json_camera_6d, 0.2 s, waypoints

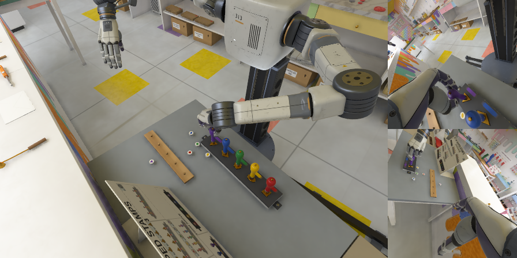R -299 -295 942, 5 63 77, 7 77 -63, 96, tips 15 -12 123, 21 106 124, 4 106 125, -13 107 122, -28 104 102. L 74 6 869, 5 64 77, 33 72 -61, 19, tips 14 -29 124, 24 -61 125, 6 -65 125, -10 -43 56, -22 -42 51. Base. Camera 1638, -5 -63 -77
{"right": {"position": [-0.299, -0.295, 0.942], "rotation": [0.996, -0.088, 0.010, 0.074, 0.769, -0.635], "gripper": 0.096, "thumb": [0.015, -0.012, 0.123], "index": [0.021, 0.106, 0.124], "middle": [0.004, 0.106, 0.125], "ring": [-0.013, 0.107, 0.122], "little": [-0.028, 0.104, 0.102]}, "left": {"position": [0.074, 0.006, 0.869], "rotation": [0.942, -0.285, 0.179, 0.334, 0.718, -0.611], "gripper": 0.019, "thumb": [0.014, -0.029, 0.124], "index": [0.024, -0.061, 0.125], "middle": [0.006, -0.065, 0.125], "ring": [-0.010, -0.043, 0.056], "little": [-0.022, -0.042, 0.051]}, "base": [0.000, 0.000, 0.000]}

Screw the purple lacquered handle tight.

{"right": {"position": [-0.300, -0.295, 0.942], "rotation": [0.996, -0.089, 0.009, 0.074, 0.768, -0.636], "gripper": 0.096, "thumb": [0.015, -0.012, 0.123], "index": [0.021, 0.106, 0.124], "middle": [0.004, 0.106, 0.125], "ring": [-0.013, 0.107, 0.122], "little": [-0.028, 0.104, 0.102]}, "left": {"position": [0.074, 0.007, 0.871], "rotation": [0.989, 0.075, -0.129, -0.140, 0.767, -0.626], "gripper": 0.004, "thumb": [0.015, -0.052, 0.116], "index": [0.022, -0.050, 0.121], "middle": [0.006, -0.053, 0.121], "ring": [-0.011, -0.043, 0.056], "little": [-0.021, -0.041, 0.051]}, "base": [0.000, 0.000, 0.000]}
